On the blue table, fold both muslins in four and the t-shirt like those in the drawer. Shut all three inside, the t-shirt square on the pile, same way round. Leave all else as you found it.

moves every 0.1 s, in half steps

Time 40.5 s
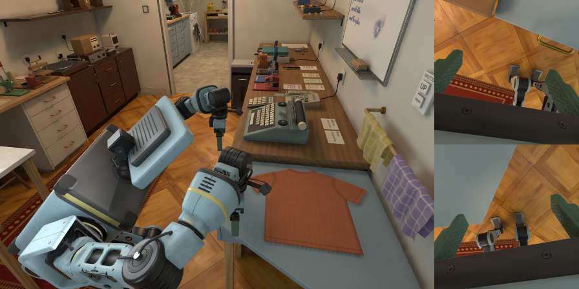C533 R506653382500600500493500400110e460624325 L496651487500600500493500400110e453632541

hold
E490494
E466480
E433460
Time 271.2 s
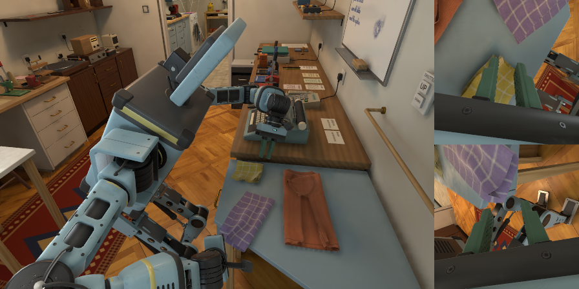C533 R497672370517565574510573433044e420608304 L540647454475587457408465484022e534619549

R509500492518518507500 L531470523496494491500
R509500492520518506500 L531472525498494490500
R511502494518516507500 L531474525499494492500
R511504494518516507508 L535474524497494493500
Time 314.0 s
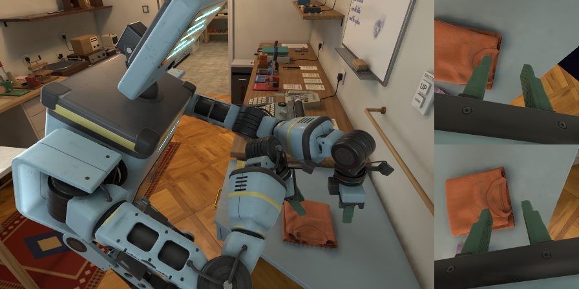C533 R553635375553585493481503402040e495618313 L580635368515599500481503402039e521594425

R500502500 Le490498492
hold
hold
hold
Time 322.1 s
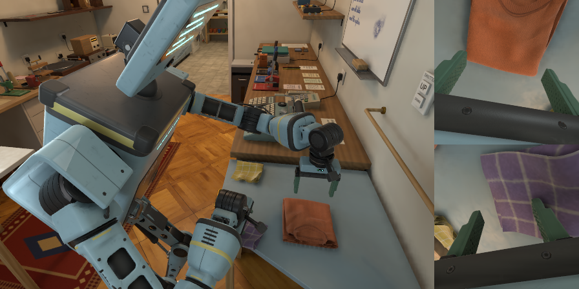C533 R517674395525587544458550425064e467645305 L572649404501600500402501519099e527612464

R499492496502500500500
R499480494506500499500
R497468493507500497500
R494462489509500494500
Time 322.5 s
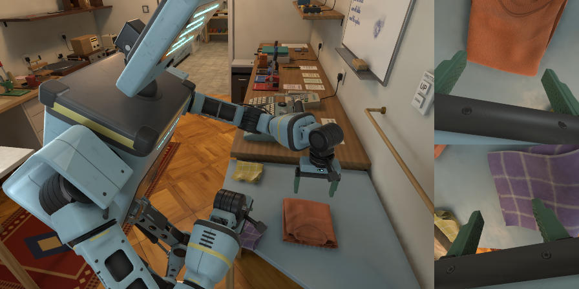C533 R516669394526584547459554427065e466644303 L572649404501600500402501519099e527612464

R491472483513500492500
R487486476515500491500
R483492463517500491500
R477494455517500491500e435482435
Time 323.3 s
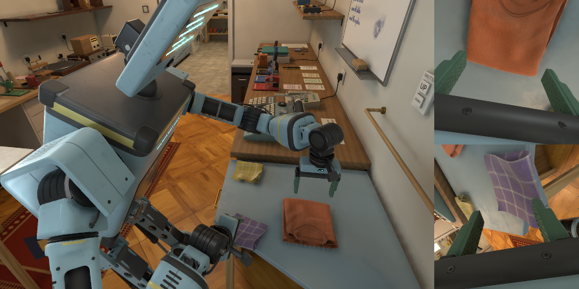C533 R507664377537565566468576443065e441637281 L572649404501600500402501519099e527612464

R488508482519498490500
R493520493519500490500
R496538499519500490500
R498552500519500490500
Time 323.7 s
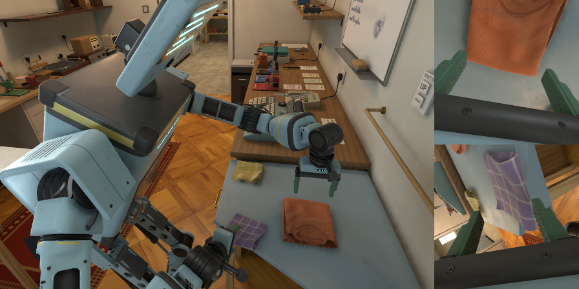C533 R506670376541552575474585455065e432634277 L572649404501600500402501519099e527612464

R498550500519500490500
R500536502517500491500
R508522513509500494500
R515510526
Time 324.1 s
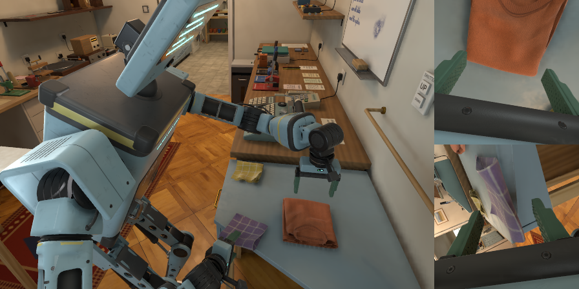C533 R507677378544542579479591463065e432635278 L572649404501600500402501519099e527612464

R516504530
R513502526
R509502515
hold
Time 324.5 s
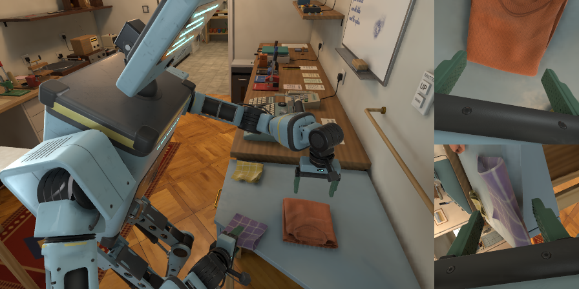C533 R510678382544543579479590463065e434640283 L572649404501600500402501519099e527612464

hold
hold
R500500500500500500460
R500500500500500500460
R500500500500500500460
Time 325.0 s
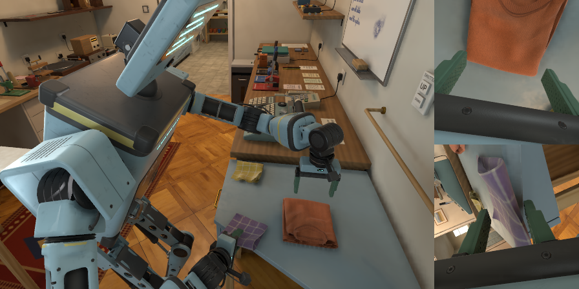C533 R510678382544543579479590463038e434640283 L572649404501600500402501519099e527612464

R500500500500500500460
R500500500500500500469
hold
hold
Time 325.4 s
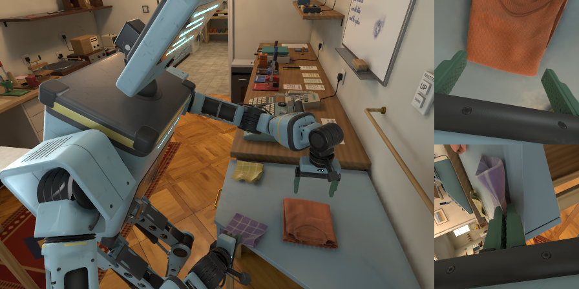C533 R510677382544542579479591463003e434640283 L572649404501600500402501519099e527612464

hold
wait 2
R498492500496500503500
R498480500493500505500
R500468502489500506500
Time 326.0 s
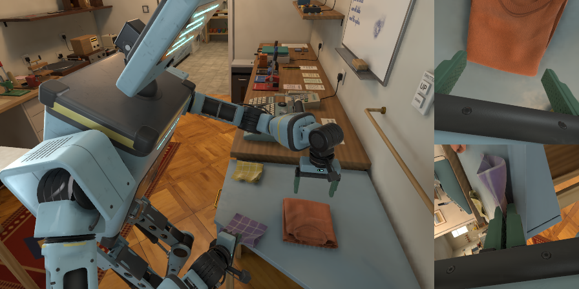C533 R510675382543545578478589461003e434640283 L572649404501600500402501519099e527612464

R503460504487500507500
R503456504481500510500
R503454504478500512500
R503454504476500513500
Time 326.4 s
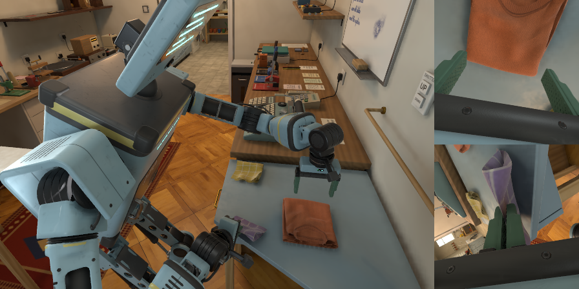C533 R510666383540558571471581449003e439641285 L572649404501600500402501519099e527612464

R503456504474500515500e566494514
R502458502474500515500e574490517
R500462500476500515500e573486519
R499468496476496513500
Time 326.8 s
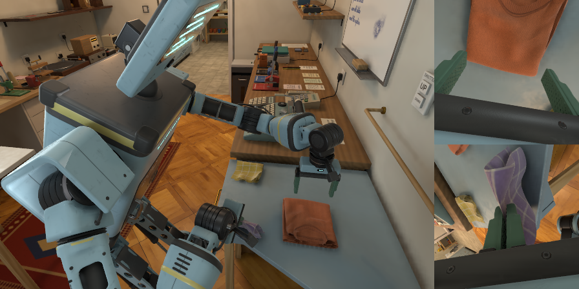C533 R510657383533574558463567436003e454640288 L572650404501600500402501519099e527612464

R498470490476494511500
R498472476476490511500
R497474462476488513500
R497478452478488512500
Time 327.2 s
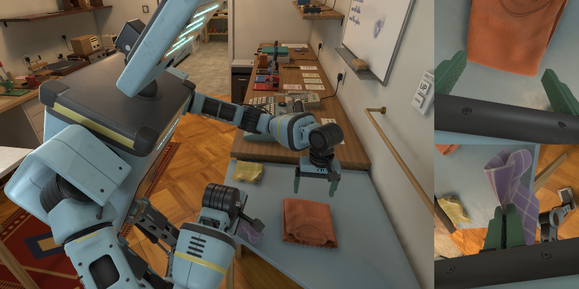C533 R510650378522586545463551422003e465633289 L572649404501600500402501519099e527612464

R496482448479490510500
R498488456483492507500
R498492468489494504500
R499496482494496503500
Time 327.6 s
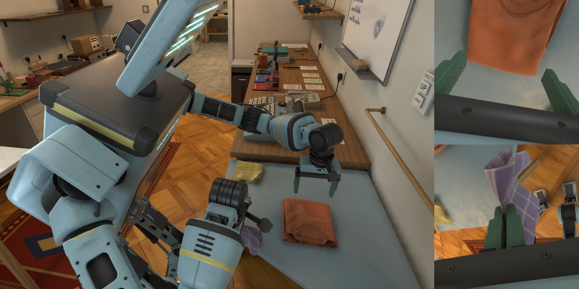C533 R509647369515592536465539415003e468626286 L572649404501600500402501519099e527612464

R501498494
R502500500498500500500
hold
hold
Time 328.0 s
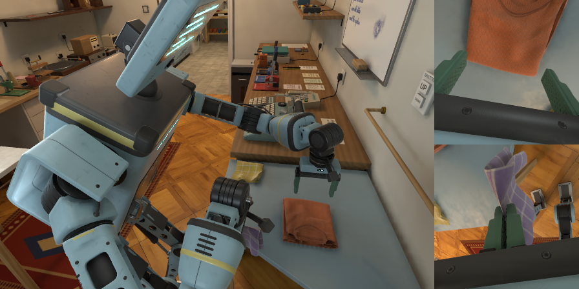C533 R509647368513593535466537414003e468626286 L572649404501600500402501519099e527612464

hold
hold
hold
hold
hold
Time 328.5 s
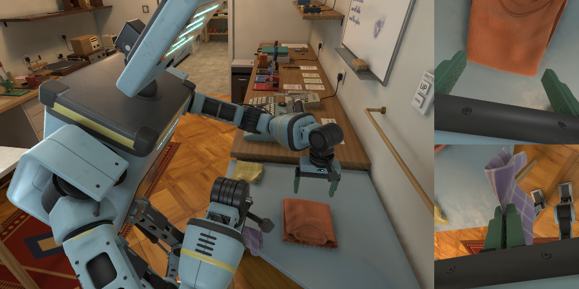C533 R509647368513593535466537414003e468626286 L572649404501600500402501519099e527612464

L499508494
L499518486
L498530478
L495540474
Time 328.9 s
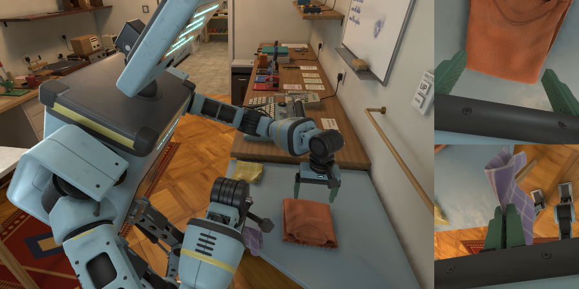C533 R509647368513593535466537414003e468626286 L572654400501600500402501519099e527613462

L494544479
L497544482
L500546490
L499546494
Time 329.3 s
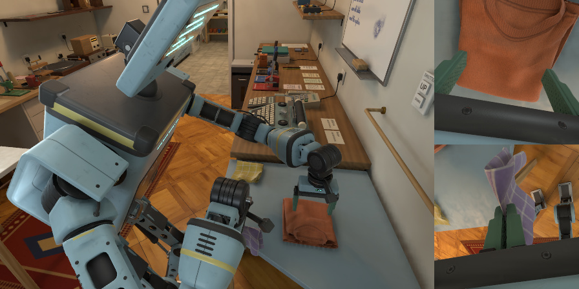C533 R509647368513593535466537414003e468626286 L571665397500600500402500519099e525617458

L500546498
L500546500
L498538500
L500526500
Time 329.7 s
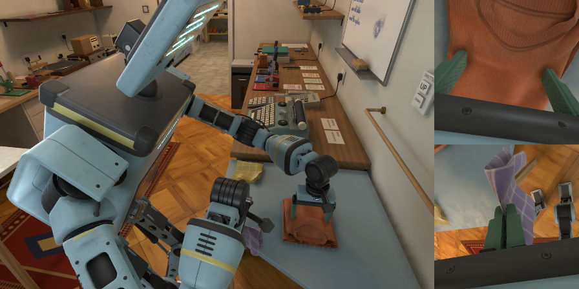C533 R509647368513593535466537414003e468626286 L571673397501600500402500519099e523621457

L500512500
hold
L500500500
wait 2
L500502500
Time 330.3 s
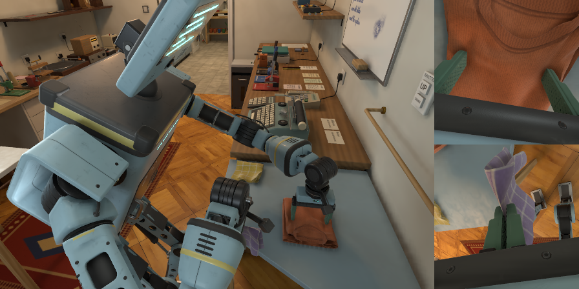C533 R509647368513593535466537414003e468626286 L571674397501600500402501519099e523621457

L500506500
hold
hold
hold
L500502500
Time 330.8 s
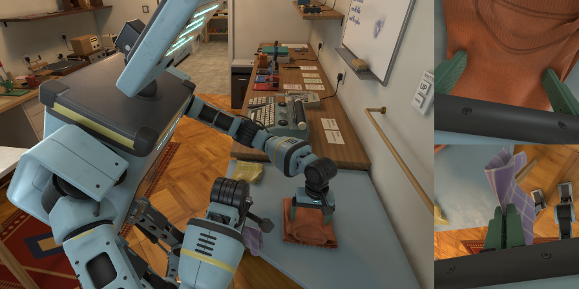C533 R509647368513593535466537414003e468626286 L571675397501600500402501519099e523622457

L500506500
hold
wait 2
L500504500
L500506500
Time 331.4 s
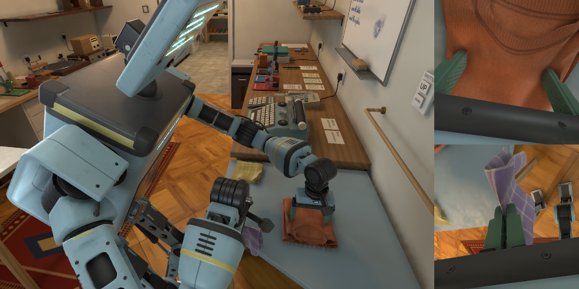C533 R509647368513593535466537414003e468626286 L571676397501600500402501519099e522622457

L500506500
hold
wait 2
L500506500
L500508500
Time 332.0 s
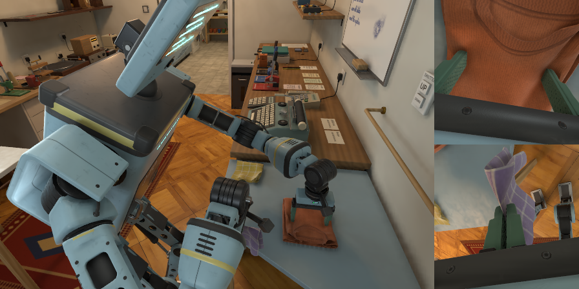C533 R509647368514593535466537414003e468626286 L571676397501600500402501519099e522622457

hold
L498508500
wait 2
L498506502500506502500
L497506507500512502500
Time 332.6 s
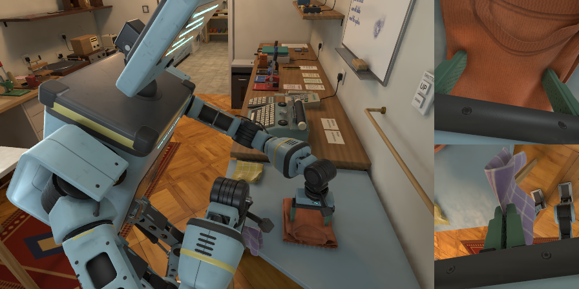C533 R509647368514593535466537414003e468626286 L571676397501600500402501521099e522622457

L494508511500516502500
R500500500 L493508516500520502500
L492506520500524502500
L490506520500526502500
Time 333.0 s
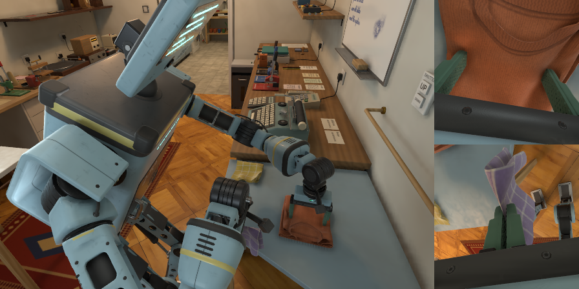C533 R509647368514593535466537414003e468626286 L570676399501600499406501535099e522623461

L490508520500528502500
L490508520502528502500
L490506522502526502500
L490506522500526502500
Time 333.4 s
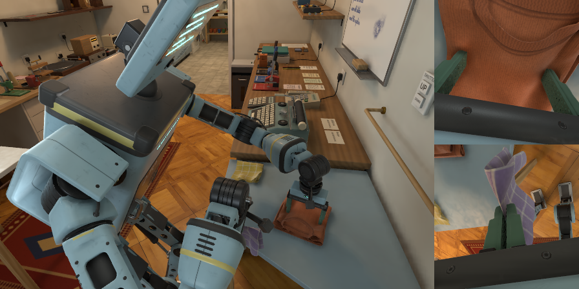C533 R509647368514593535466537414003e468626286 L568676403501600500415501553099e522623466

L492506520500524502500e502496524
L493506518502522502500
L493506516502518502500
L494506511500514502500
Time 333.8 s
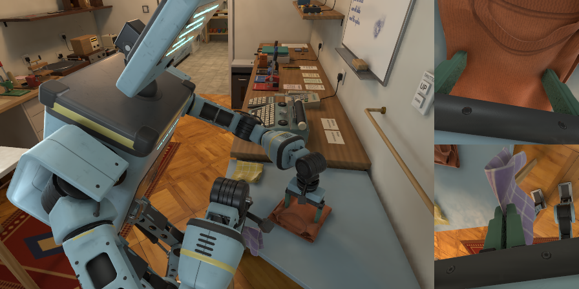C533 R509647368513593535466537414003e468626286 L567676406501600499425501566099e523623470

L495508507500508502500
hold
hold
L499506504
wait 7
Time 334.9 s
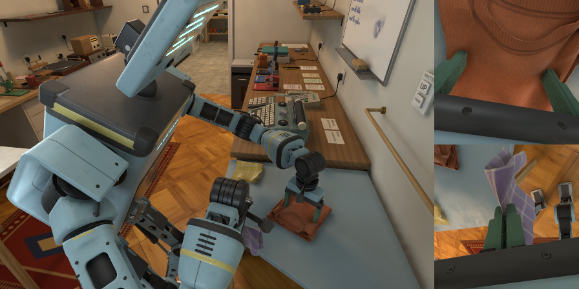C533 R509647368514593535466537414003e468626286 L567676407501600499427501568099e523623471

L497506507502506502500
L498506511502512502500
L497506515502516502500
L495506517500520500500
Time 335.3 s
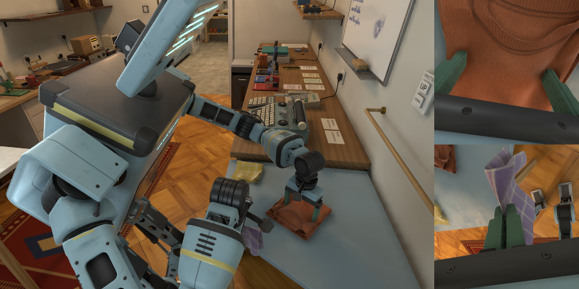C533 R509647368514593535466537414003e468626286 L567676409501600499433501575099e523622472

L493506518500524500500
L491506518502526502500
L489506518502528502500
L487506519500528502500
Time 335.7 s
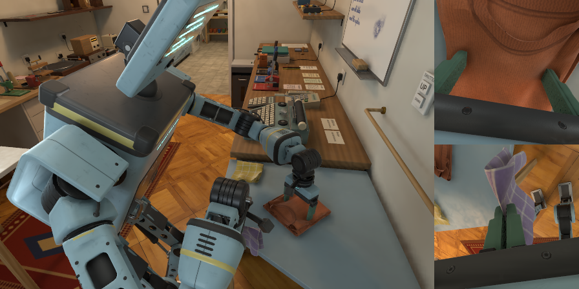C533 R509647368513593535466537414003e468626286 L565676412501600499449501586099e522622476

L483506519500528502500
L483508517502526502500
L483508517502526502500
L481506518502528502500
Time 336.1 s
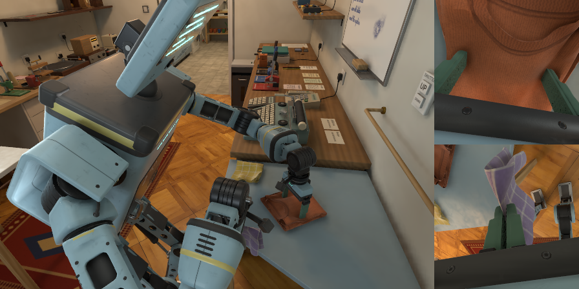C533 R509647368514593535466537414003e468626286 L562676415501600499467501595099e522622481

L479506518500528502500
L477506519500526502500
L475506517502526502500
L473506517502528502500
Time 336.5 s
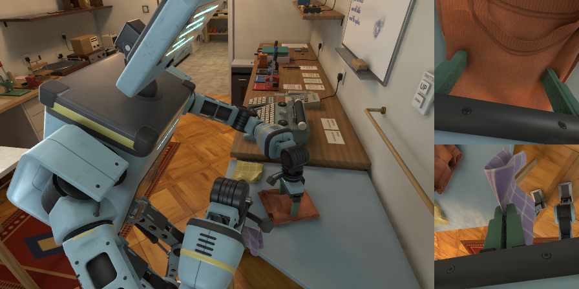C533 R509647368513593535466537414003e468626286 L557676418501600499487501599099e521622486

L469506518500528502500
L465506519500526502500
L461506520502526502500
L459506518502526502500
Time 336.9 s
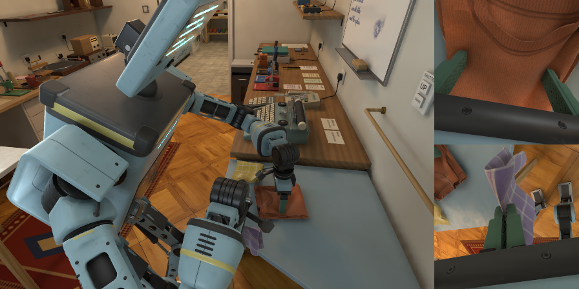C533 R509647368513593535466537414003e468626286 L550676422501600499507501600099e519622492

L458506516500524502500
L460506514500522502500
L459506512
L459506512502504502500
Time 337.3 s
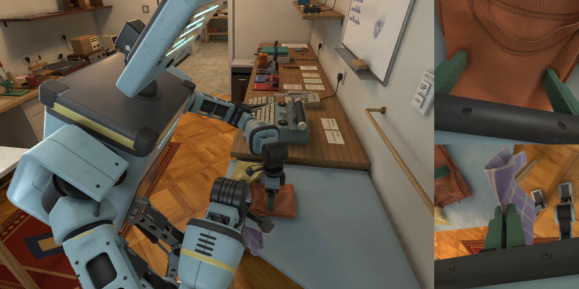C533 R509647368513593535466537414003e468626286 L542677425501600499519501598099e517622497

L459506512
L457506512
L457506512
L457506512
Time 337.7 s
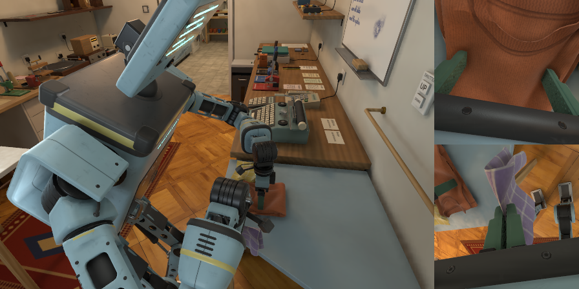C533 R509647368513593535466537414003e468626286 L533677427501600499519501598099e514623501

L456506512
L456504512
L457504510
L457506510
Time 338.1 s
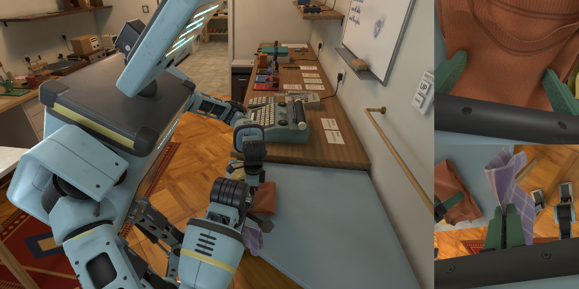C533 R509647368513593535466537414003e468626286 L525677429501600499519500598099e512624505

L455504510
L453504509e492500512
L452504507
L455504508
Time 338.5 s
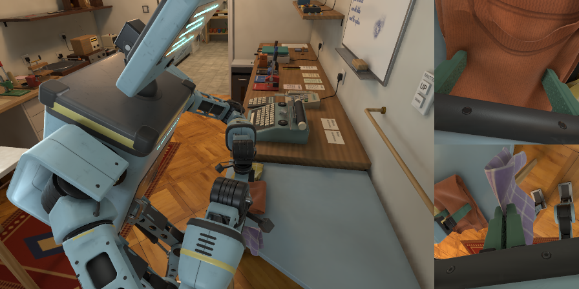C533 R509647368513593535466537414003e468626286 L515677430501600499519500598099e510625507

L457504508
L458504506
L466504504
L474504503
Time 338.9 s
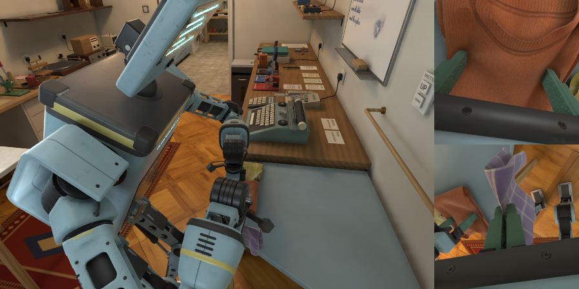C533 R509647368513593535466537414003e468626286 L508677431501600500519500598099e508626508

L484504503
hold
hold
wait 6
E500512
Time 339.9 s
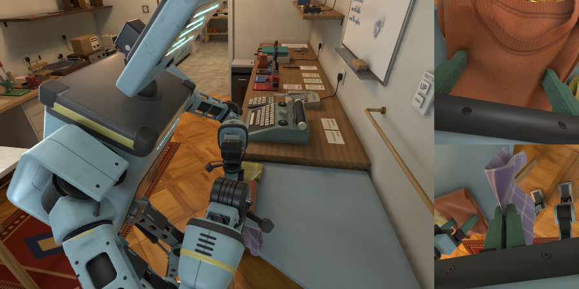C533 R509647368513593535466537414003e468626286 L507677431501600500519500598099e507626508

E500530
E500542
E500535
hold
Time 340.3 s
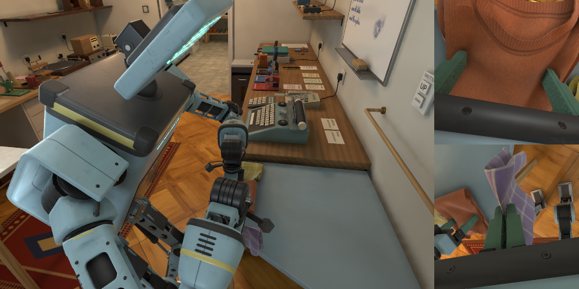C533 R509647368513593535466537414003e468626286 L507677431501600500519500598099e507626508

hold
hold
hold
hold
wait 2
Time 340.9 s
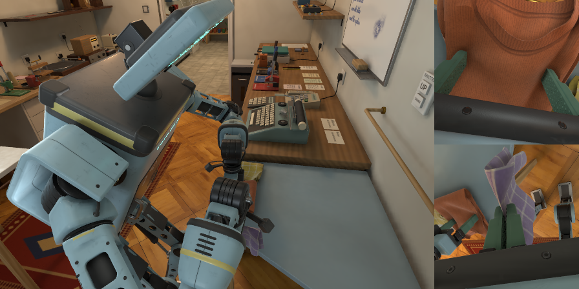C533 R509647368513593535466537414003e468626286 L507677431501600500519500598099e507626508

L498490500
L498476500
L500462502500496500500
L500456502500490500490
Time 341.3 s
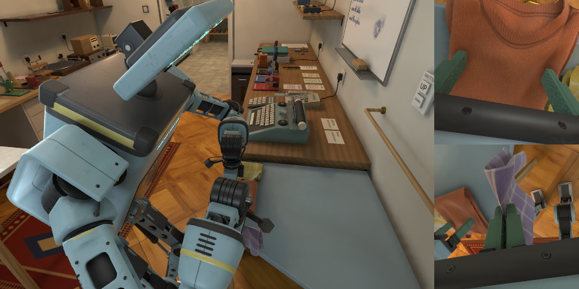C533 R509647368513593535466537414003e468626286 L506670432500600500516500599099e509625508

L503458507500484502500
L507464513500480502490
L508472521500478500500
L508478523500478500497
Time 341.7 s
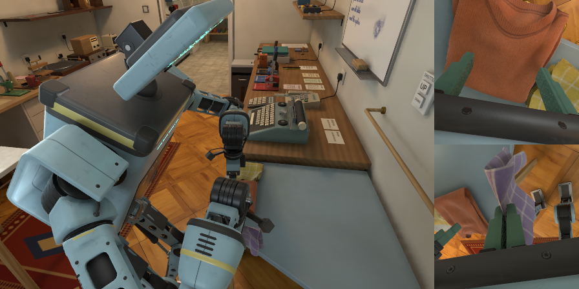C533 R509647368513593535466537414003e468626286 L508663435500600499501501600080e509621511

L508488521500482500500
L507496517500488500500
hold
hold
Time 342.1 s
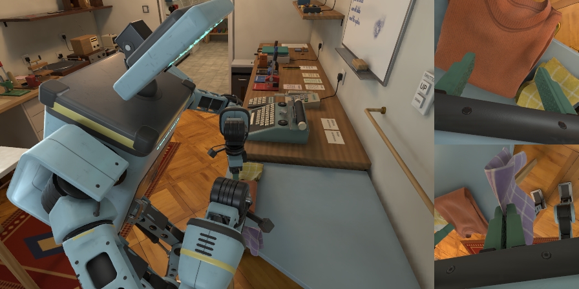C533 R509647368513593535466537414003e468626286 L509662438500600499494501600080e508620514

hold
hold
B497500501
B489502506
B477504512
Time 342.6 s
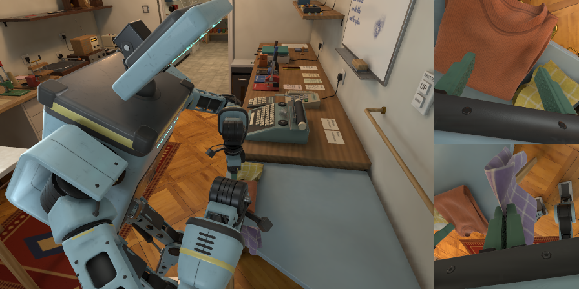C533 R507647370513593535467537413003e467626287 L506662440500600500493500600080e505620515

B466506517
B456507522
B448507526
L498498500 B442508529
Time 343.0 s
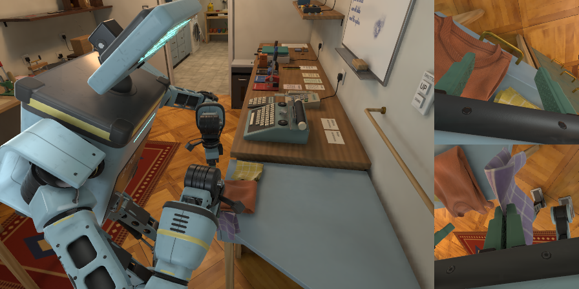C533 R490647383510593536473537411003e457626296 L484662453500600499485500599080e480620527

B438509531
B438509531
B440509530
B443508529
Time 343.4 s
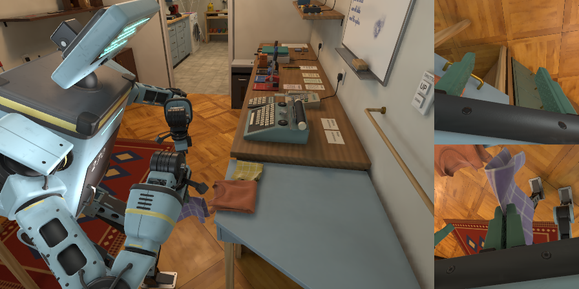C533 R465647398507593536482537409003e441626309 L452662467500600499476501597080e442620541

B448507526
B457506522
B467505517
B478504511
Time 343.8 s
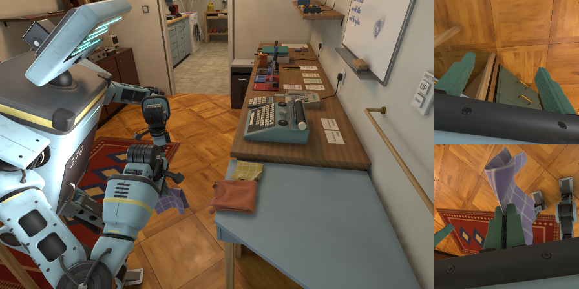C533 R448647407505593537488537408003e429626317 L431662475500600499470501595080e414620548

B490502505
hold
hold
hold
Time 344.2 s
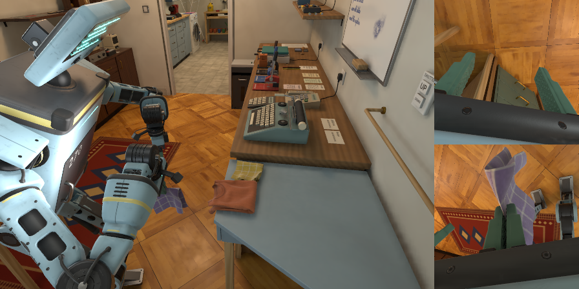C533 R448647407505593537488537408003e428626318 L430662475500600499470501595080e410620549

hold
hold
hold
hold
